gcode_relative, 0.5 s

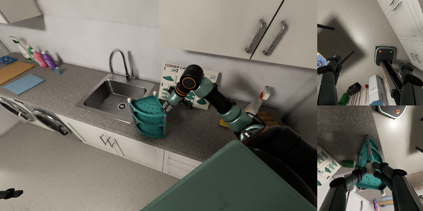R 450 -299 299, 32 18 -93, -36 93 5, 11, tips 0 -15 144, 12 12 146, -12 14 147. L 380 351 349, 0 0 -100, 0 -100 0, 126, tips 0 75 145, 12 -74 147, -12 -74 147. Base. Head -32 48. Camera 120 -42 784, 57 -35 -74, -53 -85 0

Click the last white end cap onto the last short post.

T1 G91 G1 X-1.1 Y1.2 Z-2.5 A4.3 B-0.2 C0.0 S0.0
T2 G91 G1 X0.1 Y0.4 Z-0.1
